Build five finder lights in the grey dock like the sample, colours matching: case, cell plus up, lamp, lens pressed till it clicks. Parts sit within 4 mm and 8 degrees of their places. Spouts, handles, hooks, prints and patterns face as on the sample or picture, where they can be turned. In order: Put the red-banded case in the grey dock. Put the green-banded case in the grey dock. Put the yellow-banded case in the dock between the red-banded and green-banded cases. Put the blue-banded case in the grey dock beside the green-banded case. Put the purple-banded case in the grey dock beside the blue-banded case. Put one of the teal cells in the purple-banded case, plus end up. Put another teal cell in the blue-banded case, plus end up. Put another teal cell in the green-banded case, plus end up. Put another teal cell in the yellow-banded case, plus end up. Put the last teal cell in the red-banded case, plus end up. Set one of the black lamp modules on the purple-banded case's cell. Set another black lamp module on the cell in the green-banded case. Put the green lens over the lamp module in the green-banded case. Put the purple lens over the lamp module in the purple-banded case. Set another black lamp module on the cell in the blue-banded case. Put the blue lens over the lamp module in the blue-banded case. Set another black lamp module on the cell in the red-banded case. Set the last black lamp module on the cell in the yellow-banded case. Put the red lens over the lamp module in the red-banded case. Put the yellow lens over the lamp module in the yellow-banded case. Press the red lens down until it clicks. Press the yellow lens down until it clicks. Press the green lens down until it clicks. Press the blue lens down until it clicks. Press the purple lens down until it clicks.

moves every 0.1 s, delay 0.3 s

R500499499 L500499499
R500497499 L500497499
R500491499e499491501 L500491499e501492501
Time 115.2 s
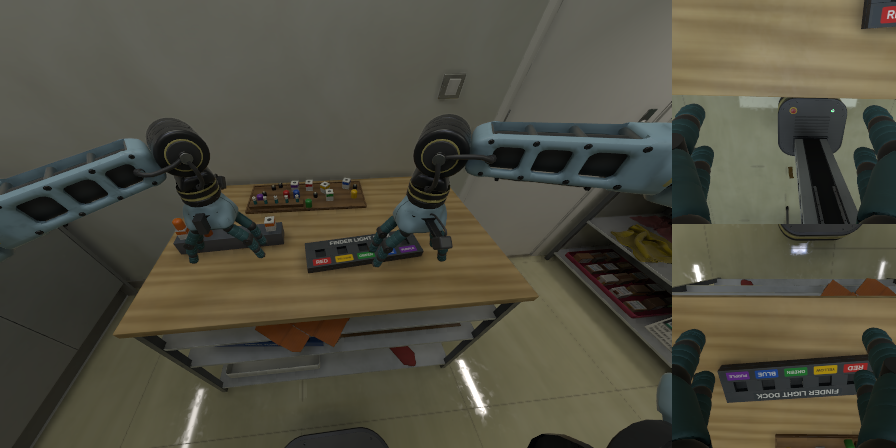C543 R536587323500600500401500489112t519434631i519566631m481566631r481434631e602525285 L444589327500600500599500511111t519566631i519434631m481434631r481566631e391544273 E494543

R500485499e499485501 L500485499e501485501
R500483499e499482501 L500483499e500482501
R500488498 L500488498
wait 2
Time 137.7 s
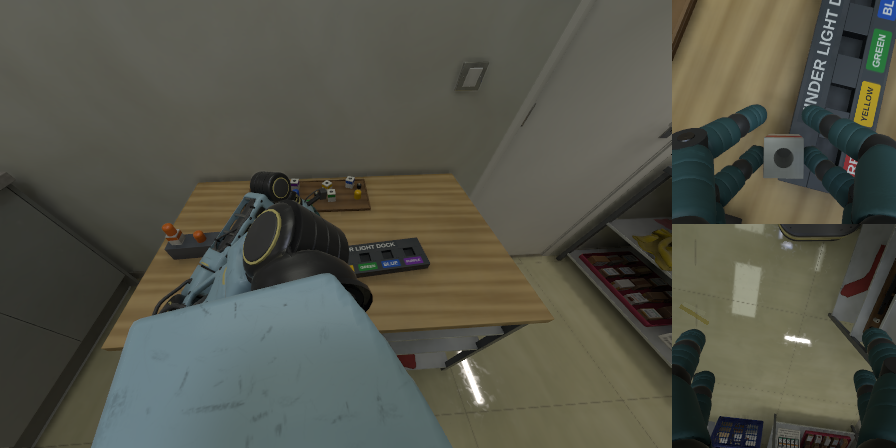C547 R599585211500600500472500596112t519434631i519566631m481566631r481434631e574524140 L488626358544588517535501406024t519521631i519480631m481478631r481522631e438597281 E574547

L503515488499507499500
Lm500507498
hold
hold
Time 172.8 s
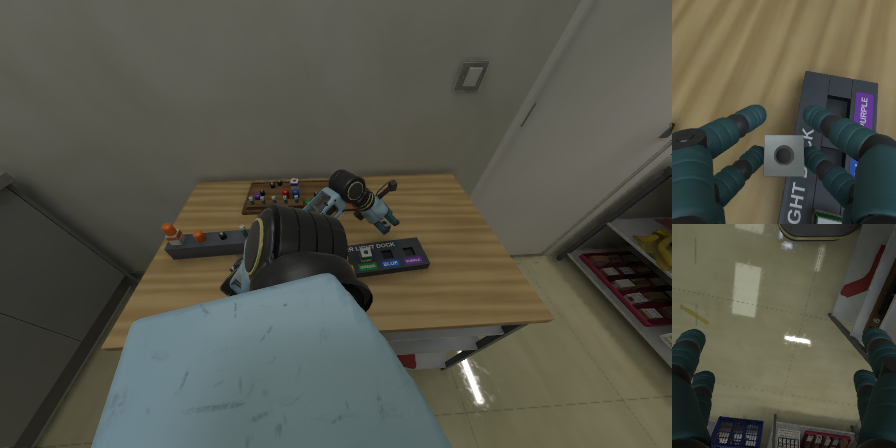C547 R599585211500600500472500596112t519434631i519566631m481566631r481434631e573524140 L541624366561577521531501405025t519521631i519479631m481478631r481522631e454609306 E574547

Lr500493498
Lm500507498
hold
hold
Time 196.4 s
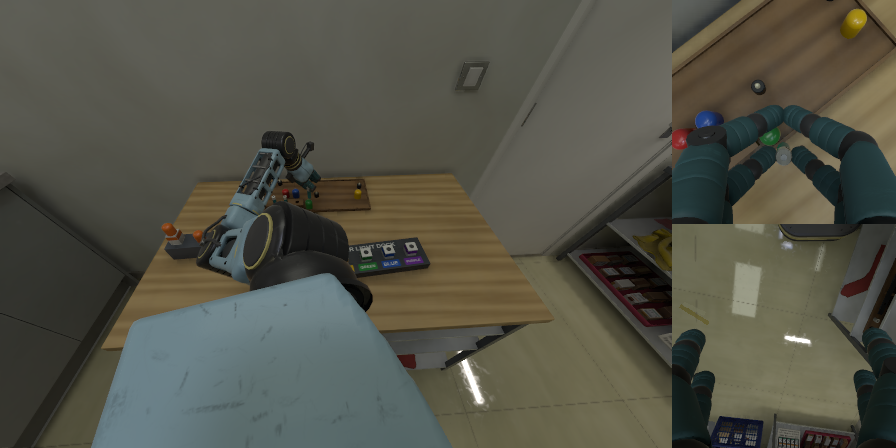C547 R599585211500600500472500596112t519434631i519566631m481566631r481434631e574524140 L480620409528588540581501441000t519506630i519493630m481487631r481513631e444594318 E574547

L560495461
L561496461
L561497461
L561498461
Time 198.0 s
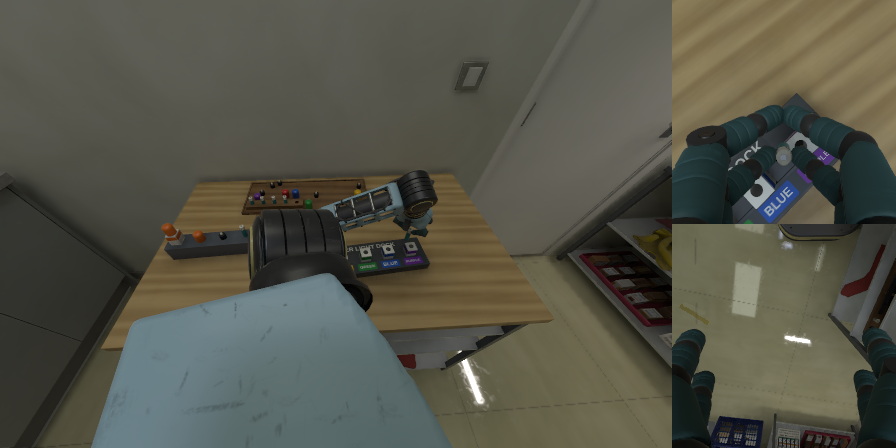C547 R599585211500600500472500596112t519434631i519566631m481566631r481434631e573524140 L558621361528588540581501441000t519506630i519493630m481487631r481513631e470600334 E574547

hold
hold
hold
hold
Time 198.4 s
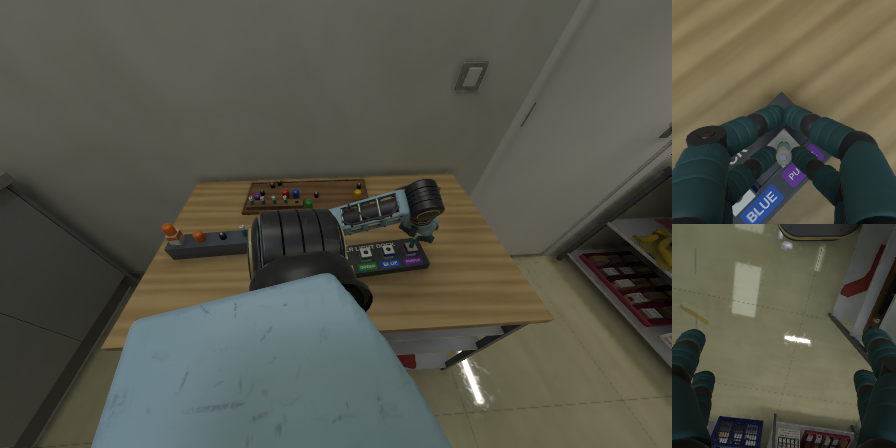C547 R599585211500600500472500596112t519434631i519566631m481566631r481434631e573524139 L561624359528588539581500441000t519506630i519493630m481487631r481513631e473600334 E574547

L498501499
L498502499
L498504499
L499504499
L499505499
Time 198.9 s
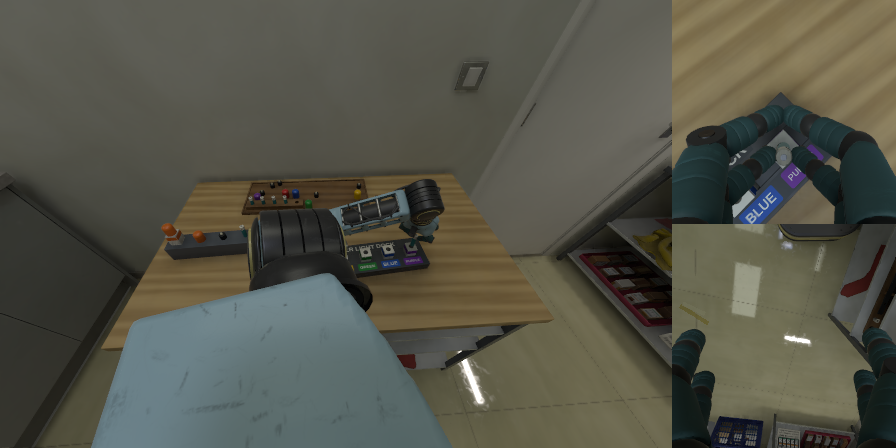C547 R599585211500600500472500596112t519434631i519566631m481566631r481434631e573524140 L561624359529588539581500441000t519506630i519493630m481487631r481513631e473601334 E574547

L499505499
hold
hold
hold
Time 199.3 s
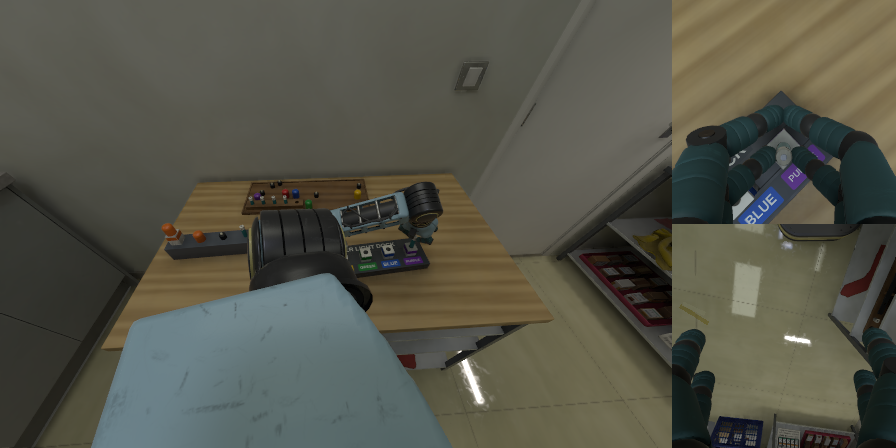C547 R599585211500600500472500596112t519434631i519566631m481566631r481434631e573524140 L561626359528588539581500441000t519506630i519493630m481487631r481513631e472601333 E574547

hold
L499506500
L499513500
L499519499
L499519499
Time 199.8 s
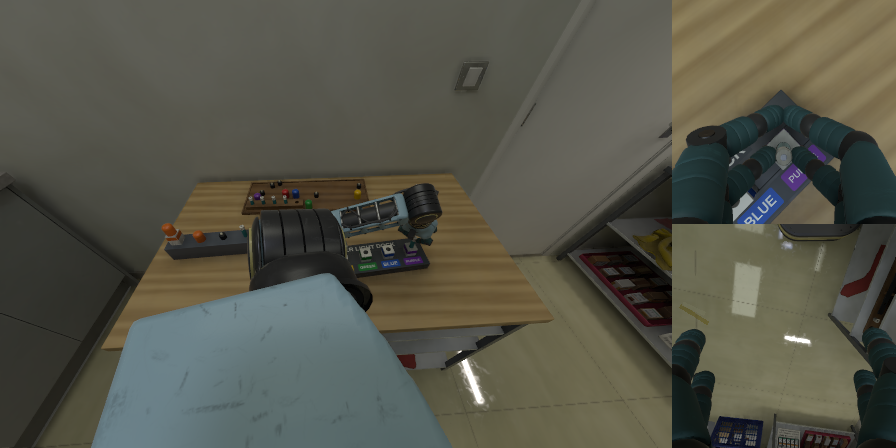C547 R599585211500600500472500596112t519434631i519566631m481566631r481434631e573524140 L561627359529588539581500441000t519506630i519493630m481487631r481513631e472601333 E574547

L499513499
hold
hold
hold
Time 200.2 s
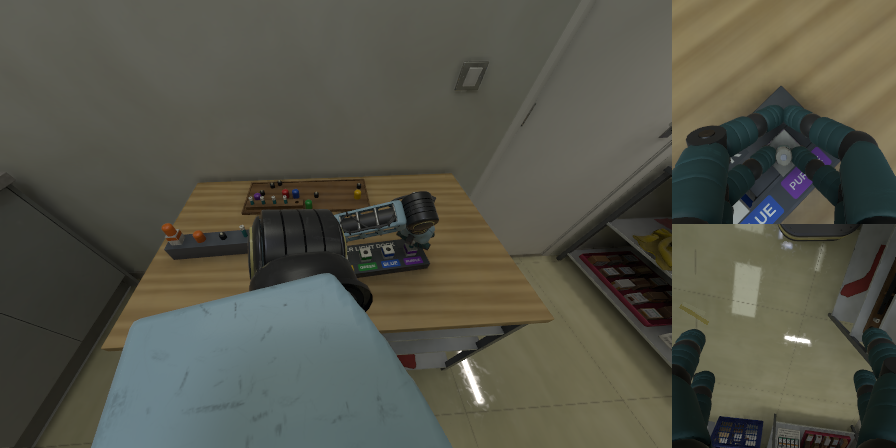C547 R599585211500600500472500596112t519434631i519566631m481566631r481434631e573524140 L561633359528588539581500441000t519506630i519493630m481487631r481513631e471602332 E574547

hold
Lt500503500i500498500m500502499r500499499
Lt500510501i500491501m500496500r500505500
Lt500514501i500486501m500492500r500508500
Lm500492500r500508500
Lm500492500r500507500
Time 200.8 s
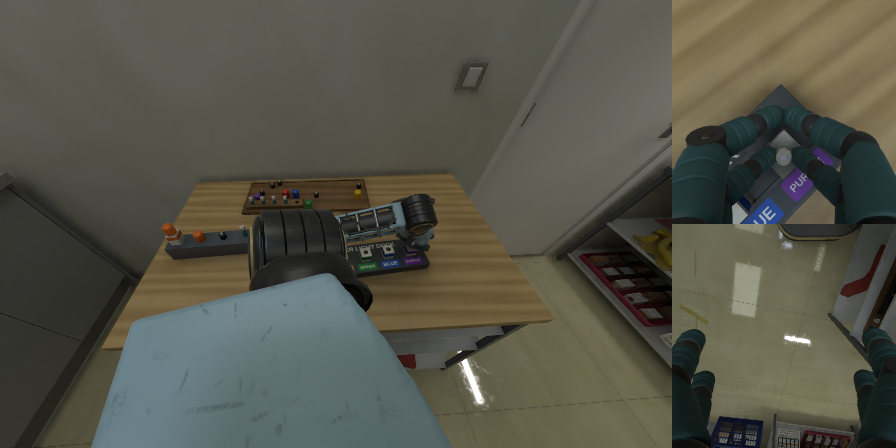C547 R599585211500600500472500596112t519434631i519566631m481566631r481434631e573524140 L561633359529588539581500441000t519508630i519492630m481487631r481513631e471602331 E574547

Lm500494501r500506501
Lt500501500r500502501
Lm500499500
Lm500501500r500498500
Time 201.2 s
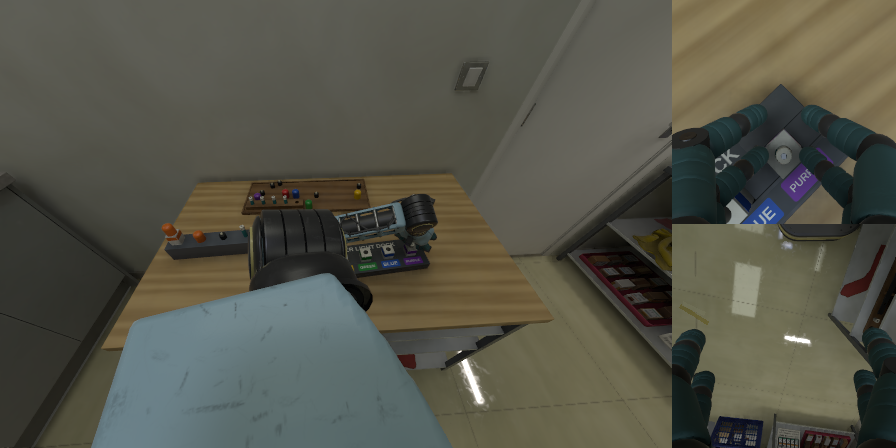C547 R599585211500600500472500596112t519434631i519566631m481566631r481434631e573524140 L561634359528588539581500441024t519521631i519479631m481479631r481521631e471603331 E574547

Lm500502500
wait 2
L497490501e499496505
L491481504
L475477513500501500500
L458479522500503500500
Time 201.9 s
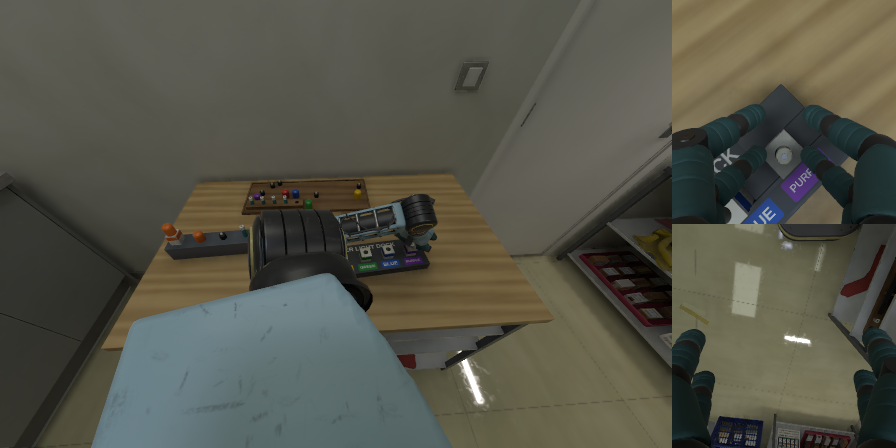C547 R599585211500600500472500596112t519434631i519566631m481566631r481434631e573524140 L561634359529588539581500441026t519521631i519479631m481478631r481522631e471603331 E574547

L445485529500504500500
L439489532501504500500
L437492534501504500500
L436494535501504501500
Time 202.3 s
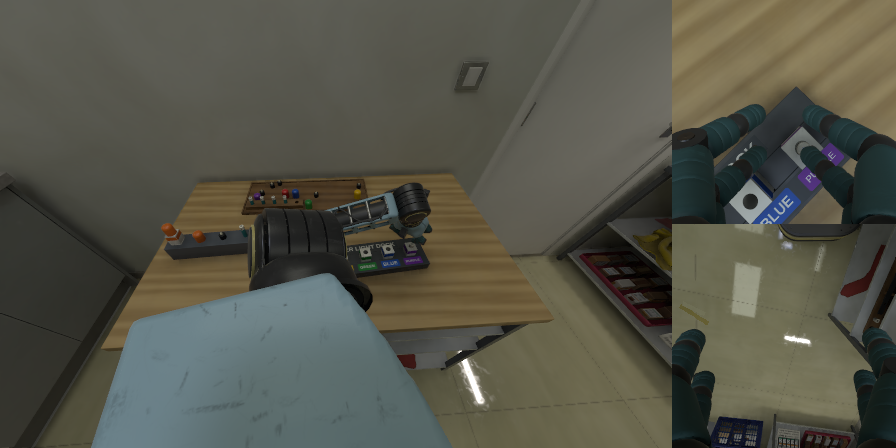C547 R599585211500600500472500596112t519434631i519566631m481566631r481434631e573524139 L554627363529588538580500440026t519521631i519479631m481478631r481521631e465600331 E574547

L436496535501504501500e467491473
L436497535501504501500e471490476
L435498535501504501500e475490478
L435499535501504501500e480491482
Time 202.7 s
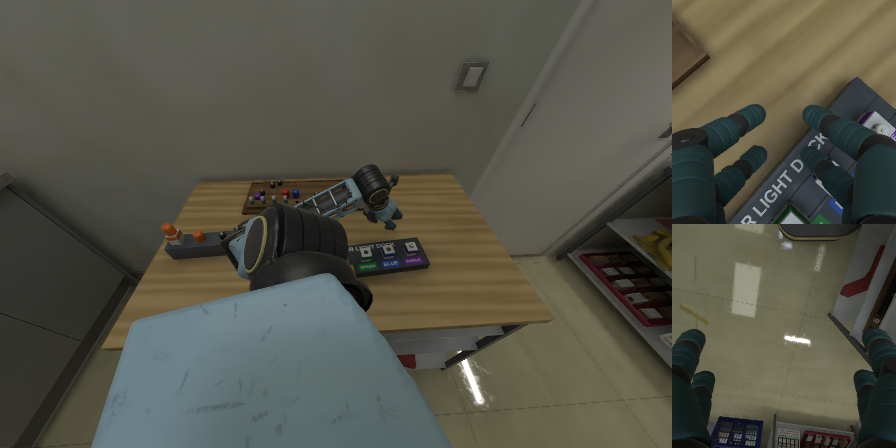C547 R599585211500600500472500596112t519434631i519566631m481566631r481434631e573524140 L535624373532587537576499435026t519521631i519479631m481479631r481521631e451598322 E574547

L436500534500504500500e484491486
L436500534500503500500
L436501534500503500500
L436502534501503501500
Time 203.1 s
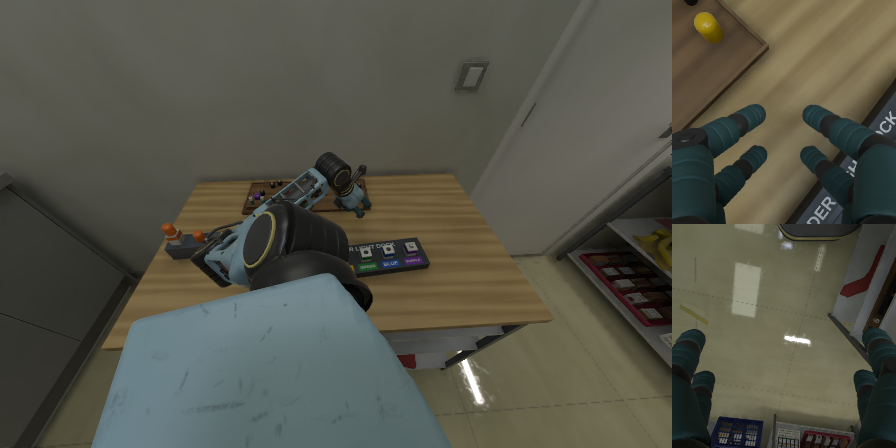C547 R599585211500600500472500596112t519434631i519566631m481566631r481434631e573524140 L514624385533588535573500432026t519521631i519479631m481479631r481521631e442595314 E574547

L437502534501504501500
L437503533501504501500
L437505533501504500500
L437507533501504500500
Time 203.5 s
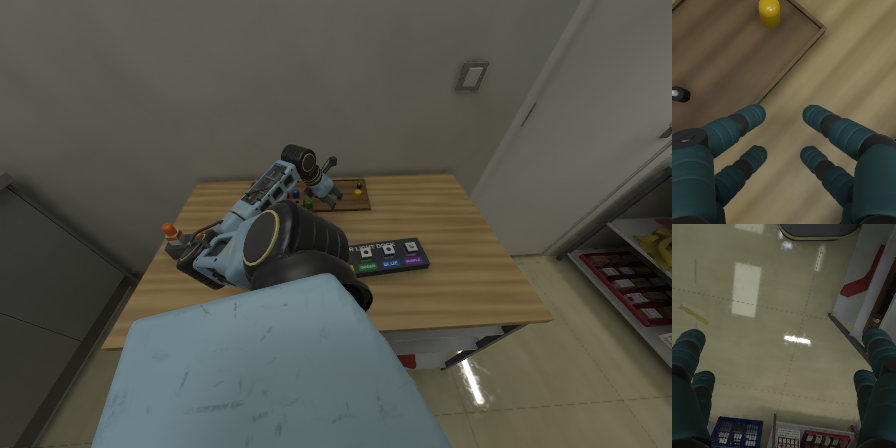C547 R599585211500600500472500596112t519434631i519566631m481566631r481434631e573524140 L493624397535588533570499428026t519521631i519479631m481479631r481521631e439592312 E574547

L439509533501504500500
L442511531501504501500
L453514525
L466516517500502501500
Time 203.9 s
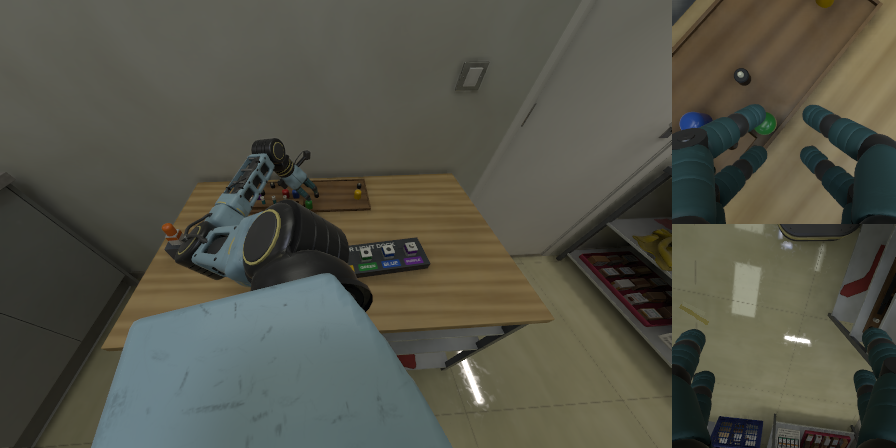C547 R599585211500600500472500596112t519434631i519566631m481566631r481434631e574524140 L472626408537587532566499425026t519521631i519479631m481479631r481521631e438589316 E574547

L481512509
hold
hold
hold
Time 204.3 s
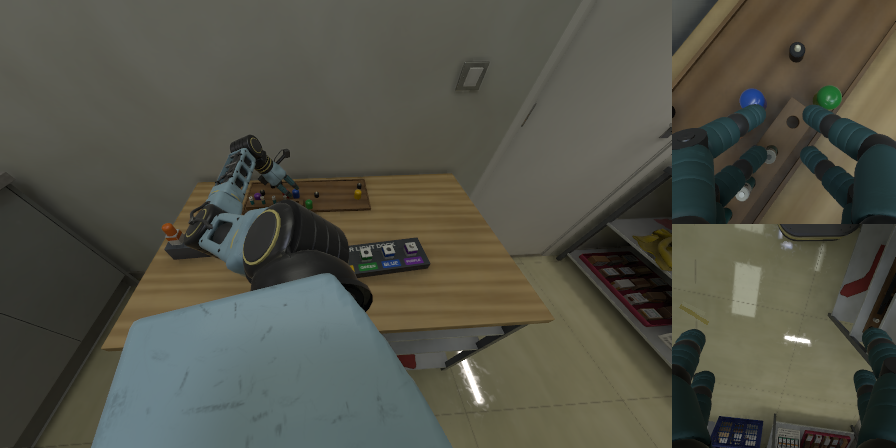C547 R599585211500600500472500596112t519434631i519566631m481566631r481434631e574524139 L456630417539587530563499422026t519521631i519479631m481478631r481521631e441585324 E574547

hold
hold
L499505500
L499510500
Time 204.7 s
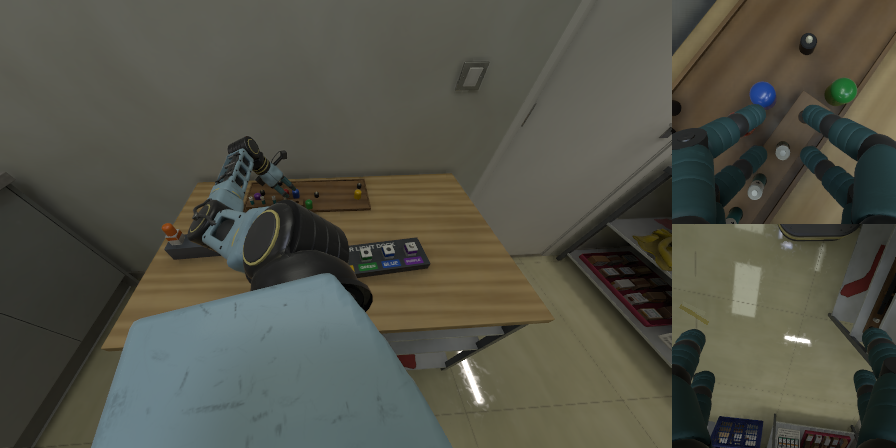C547 R599585211500600500472500596112t519434631i519566631m481566631r481434631e574524139 L454632418538587530562500422026t519521631i519479631m481479631r481521631e441584325 E574547

L499514499
L500514499
L500510499
hold
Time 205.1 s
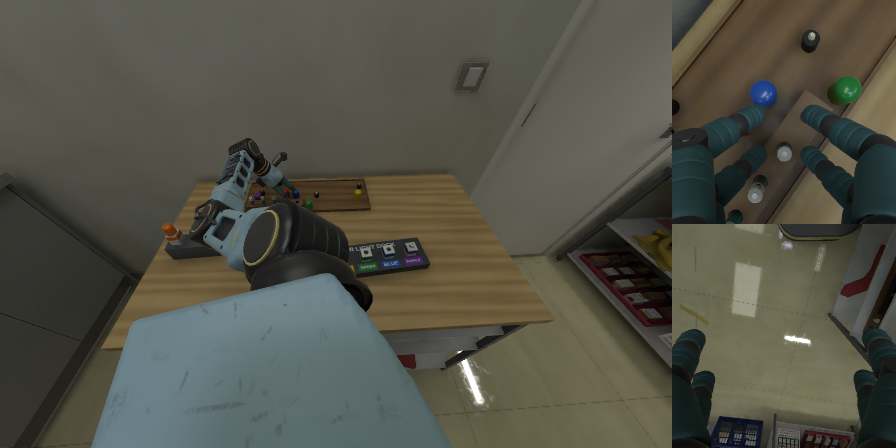C547 R599585211500600500472500596112t519434631i519566631m481566631r481434631e574524140 L453634418538587530563500422026t519521631i519479631m481479631r481521631e442585326 E574547

hold
hold
hold
L500498498t500495500i500506500m500506500r500494500
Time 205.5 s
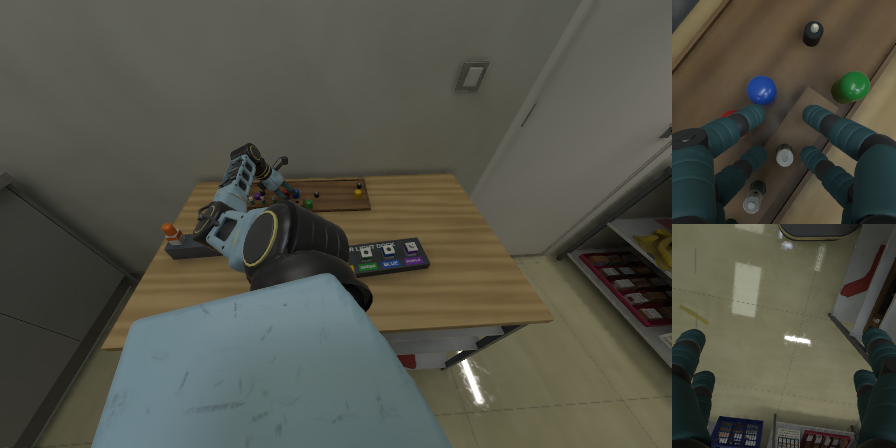C547 R599585211500600500472500596112t519434631i519566631m481566631r481434631e574524139 L453638418538587530563500422026t519521631i519479631m481479631r481521631e443586326 E574547

hold
Lt500495500i500506500m500506500r500494500
Lt500495500i500506500m500506500r500494500
Lt500495500i500506500m500506500r500494500
Lt500495500i500506500m500506500r500494500
Lt500495500i500506500m500501500r500499500
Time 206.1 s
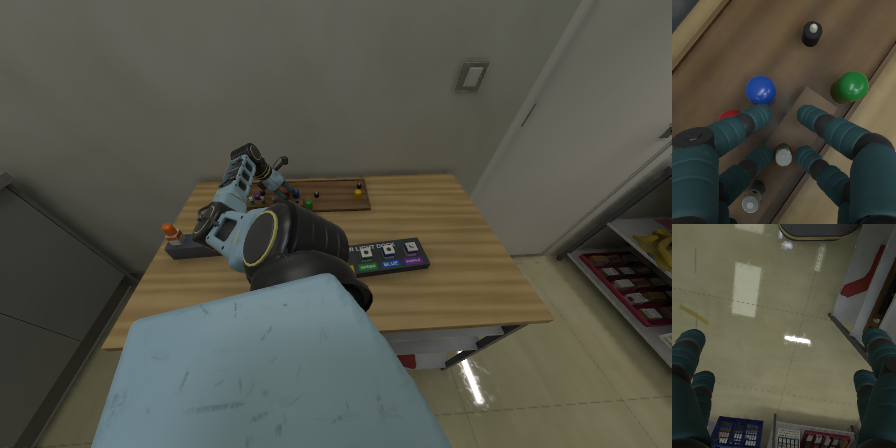C547 R599585211500600500472500596112t519434631i519566631m481566631r481434631e574524139 L454637418538587530562500422016t519517631i519484631m481484631r481516631e443586326 E574547

Lt500495500i500506500
Lt500494500i500506500
Lt500499499i500503499m500505498r500495498
Lt500495497i500509495m500513495r500487495
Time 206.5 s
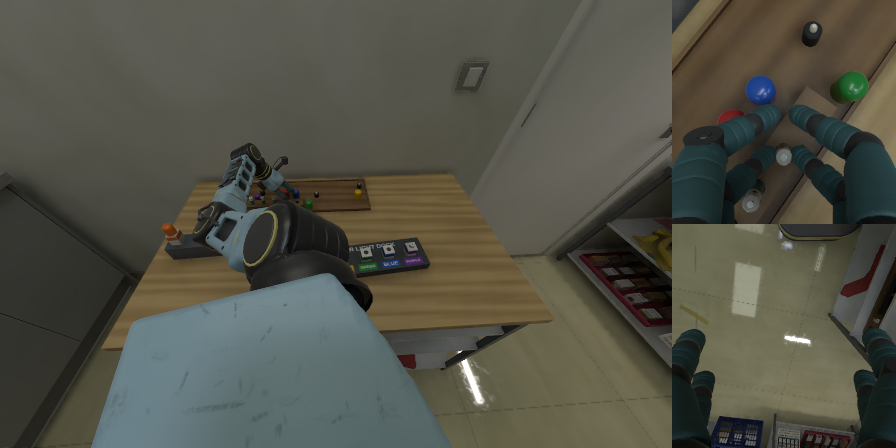C547 R599585211500600500472500596112t519434631i519566631m481566631r481434631e574524140 L453637418538587530563500422003t519511631i519490631m481487632r481513632e443586326 E574547

Lt500498498i500504497m500508497r500492497
Lt500498499
hold
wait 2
L499493498
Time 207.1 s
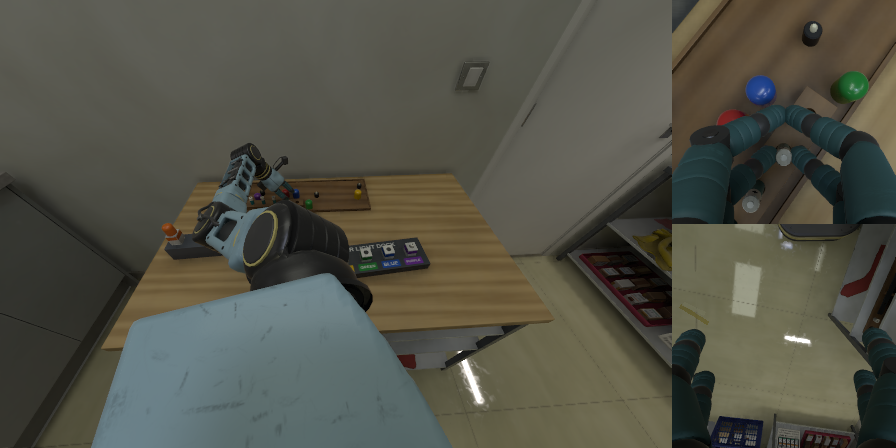C547 R599585211500600500472500596112t519434631i519566631m481566631r481434631e574524140 L454637418538587530563500422000t519507630i519494630m481487632r481512632e443586326 E574547

L499487498
L499481499
L501477498
L509470493500504500500
L518465486500508500500e495500493
L532467476500514500500
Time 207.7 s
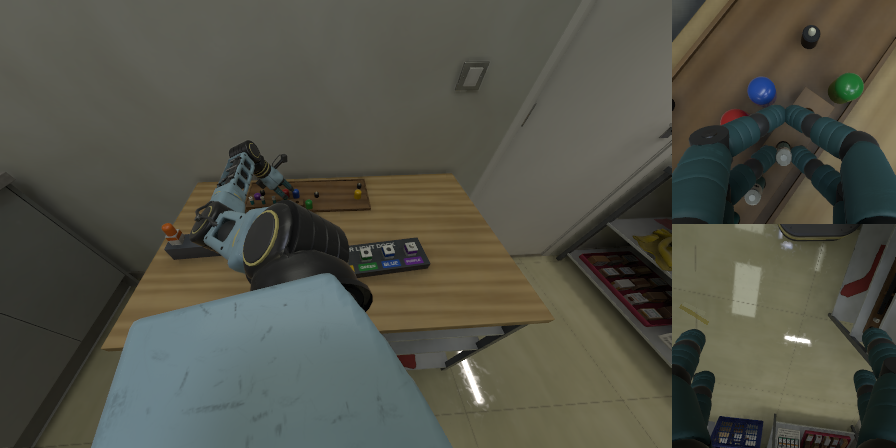C547 R600585211500600500472500596112t519434631i519566631m481566631r481434631e574524139 L453634418538587530563500422000t519507630i519494630m481487632r481512632e442585325 E574547

L543473468500519500500
L551481462500522500500
L555486460500523500500
L557490459500524499500
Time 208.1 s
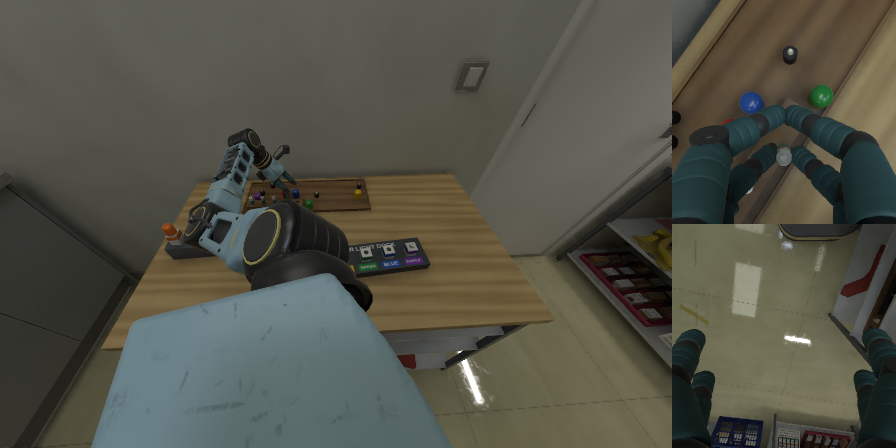C547 R600585211500600500472500596112t519434631i519566631m481566631r481434631e574524139 L458624414540588528557500418000t519507630i519494630m481487632r481512632e440585323 E574547

L557492458499524499500
L557494457499524499500
L557495457499524499500
L557496457499524499500
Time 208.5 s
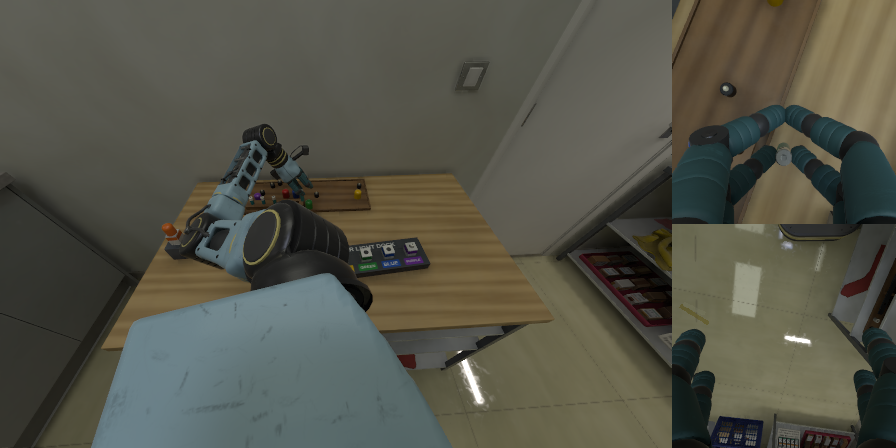C547 R599585211500600500472500596112t519434631i519566631m481566631r481434631e574524140 L476619402544588518535501406000t519507630i519494630m481487632r481512632e439588319 E574547

L557497457499524499500
L557498457499524499500
L557499457499524499500e508499512
L557500457499524499500
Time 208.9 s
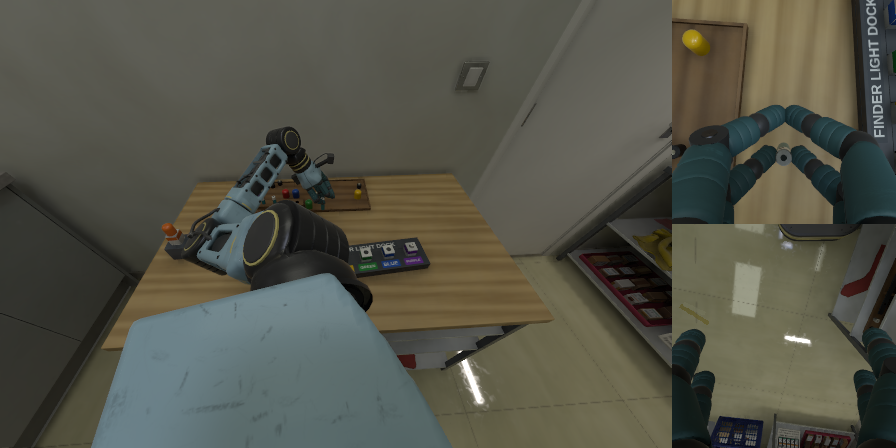C547 R599585211500600500472500596112t519434631i519566631m481566631r481434631e574524140 L495617388547588505509501400000t519507630i519494630m481487632r481512632e440590318 E574547

L557501457500524499500
L556503457500524499500
L556504457500524499500
L555506458499524499500
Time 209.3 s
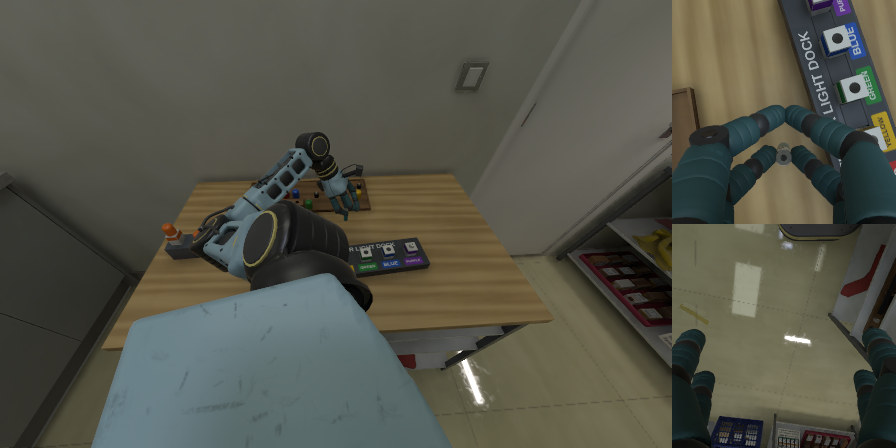C547 R599585211500600500472500596112t519434631i519566631m481566631r481434631e573524140 L514617374547588492482500402000t519507630i519494630m481487632r481512632e442590321 E574547

L552509461499523499500
L541513469499518499500
L528516478500512499500
L515512487500507499500
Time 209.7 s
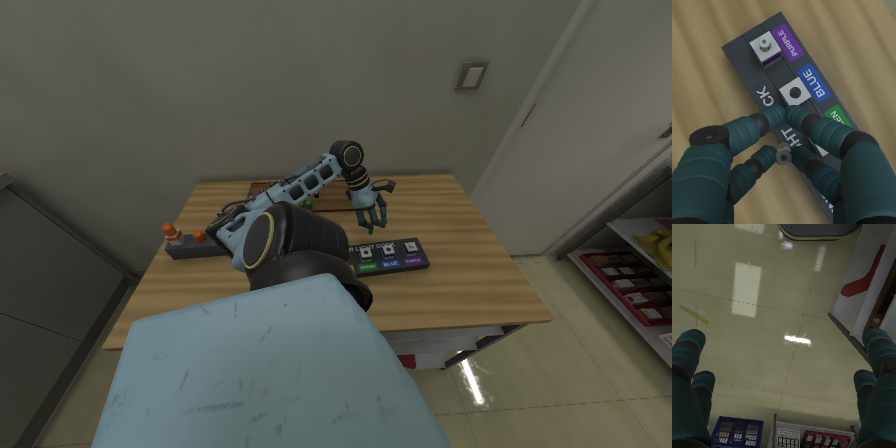C547 R599585211500600500472500596112t519434631i519566631m481566631r481434631e573524140 L532619360543588479456500410000t519507630i519494630m481487632r481512632e448589329 E574547

Le503497505
hold
hold
hold
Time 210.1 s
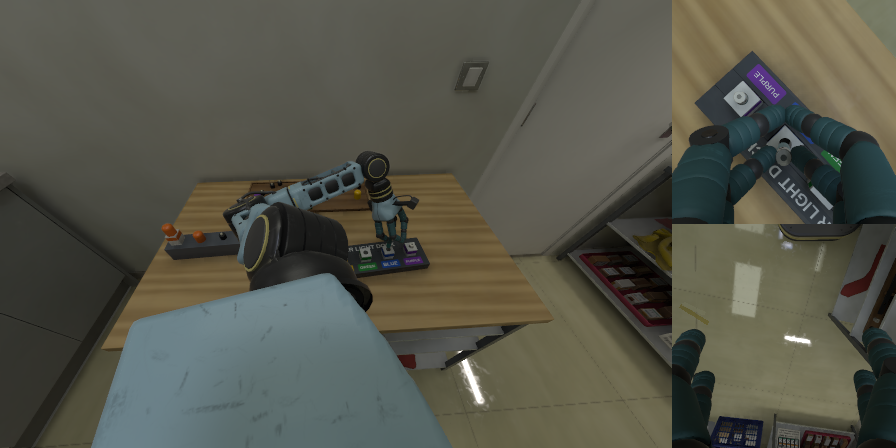C547 R599585211500600500472500596112t519434631i519566631m481566631r481434631e573524139 L543624352539588472442500419000t519507630i519494630m481487632r481512632e454588335 E574547

L498501499
L497503499
hold
hold
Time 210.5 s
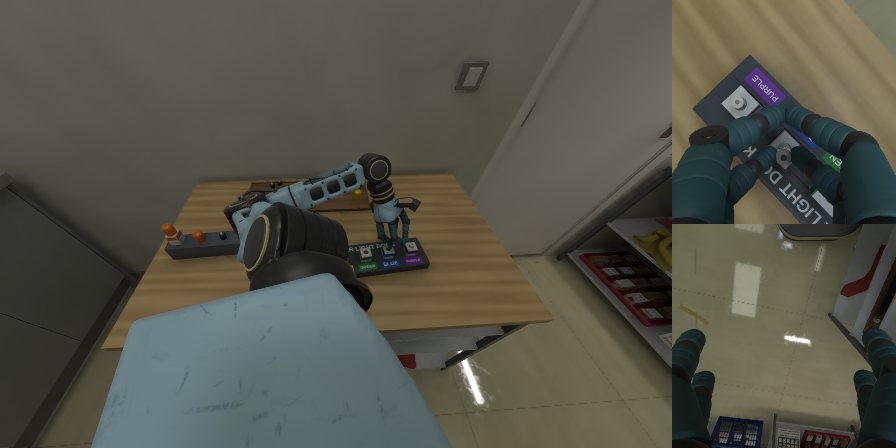C547 R599585211500600500472500596112t519434631i519566631m481566631r481434631e573524139 L544624351539588471441500419000t519507630i519494630m481487632r481512632e454587336 E574547

L499502499
L499503499
L499504499
L499504499
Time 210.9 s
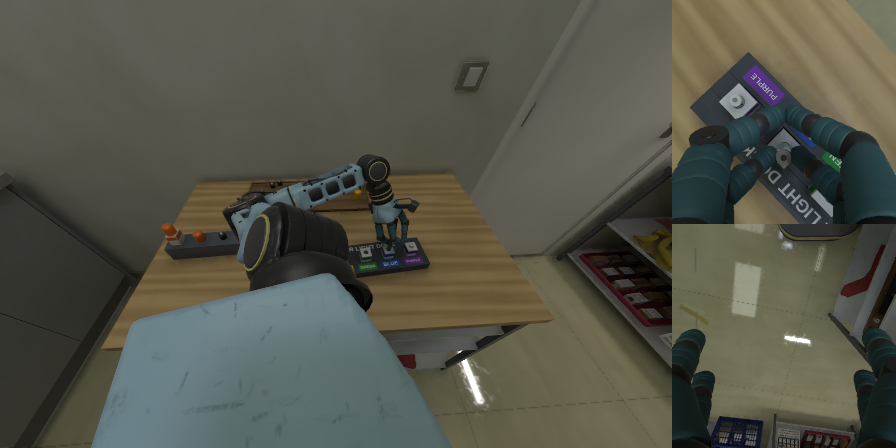C547 R599585211500600500472500596112t519434631i519566631m481566631r481434631e573524140 L544625351539587471441500419000t519507630i519494630m481487632r481512632e454588335 E574547

L499503499
hold
hold
hold
